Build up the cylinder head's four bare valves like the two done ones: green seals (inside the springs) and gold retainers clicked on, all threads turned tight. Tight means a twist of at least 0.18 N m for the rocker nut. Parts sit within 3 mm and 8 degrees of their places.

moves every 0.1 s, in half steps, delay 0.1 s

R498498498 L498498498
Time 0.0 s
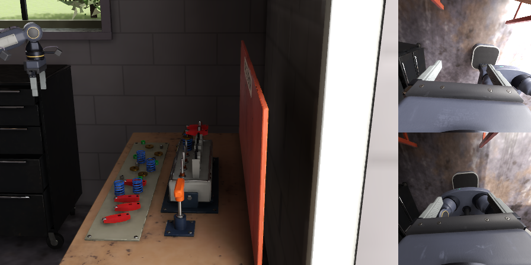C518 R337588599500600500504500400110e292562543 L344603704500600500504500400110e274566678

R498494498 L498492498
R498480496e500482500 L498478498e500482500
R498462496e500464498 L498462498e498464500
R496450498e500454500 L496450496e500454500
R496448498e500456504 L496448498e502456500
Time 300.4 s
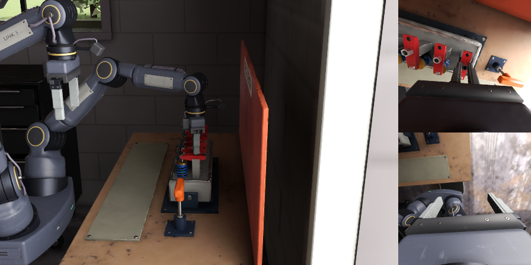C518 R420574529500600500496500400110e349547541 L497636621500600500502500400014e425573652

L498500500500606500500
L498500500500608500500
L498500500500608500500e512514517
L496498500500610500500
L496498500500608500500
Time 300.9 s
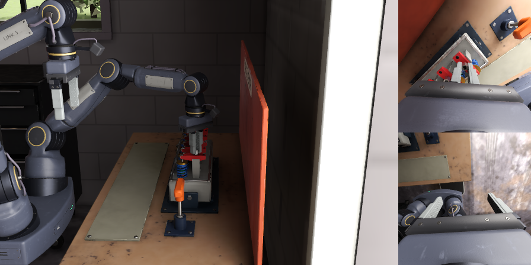C518 R420574529500600500496500400110e349547541 L497636621500600500418500443014e427575656

L496498500500610500500
L496498500500608500500
L496498500500606500500
L496500500500608500500
L496500500500608500500
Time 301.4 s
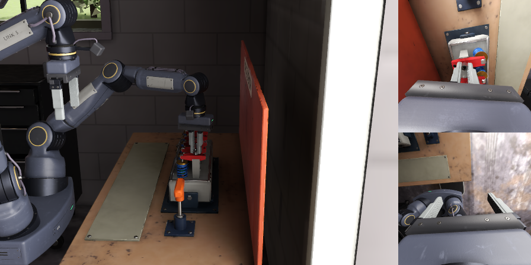C518 R420574529500600500496500400110e349547541 L497636621500600500408500538014e428578659

L496498500500608500500
L496498500500606500500
L496498500500608500500
L496498500500604500500e511516511
L496498500500578500500
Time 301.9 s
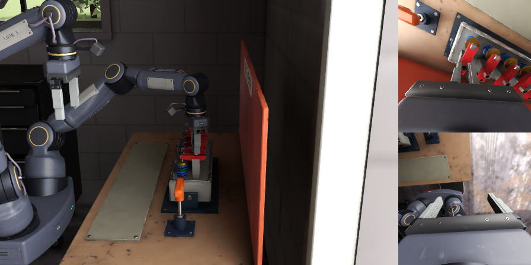C518 R420574529500600500496500400110e349547541 L497636621500600500481500598014e430580662

L496498500500548500500
L496498500500532500500
L496498500500530500500
L496498500500530500500
L496498500500528500510
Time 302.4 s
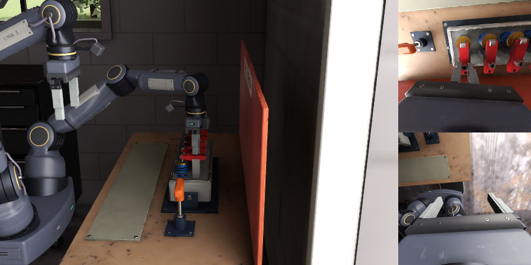C518 R420574529500600500496500400110e349547542 L497636621500600500523500597014e431582663

L496498500500520500508
L496498500500512500500
hold
hold
hold
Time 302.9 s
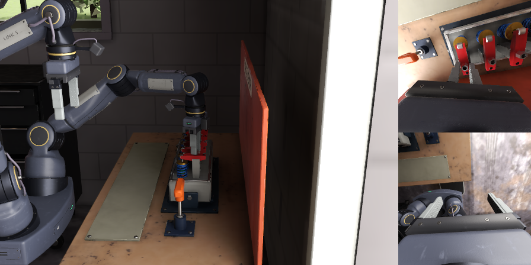C518 R420574529500600500496500400110e349547542 L497636621500600500536500593022e431582664

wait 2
L498500500500462500500
L498498500500422500500
L498498500500400500500
L498498502500396500500
L498498502502392500500
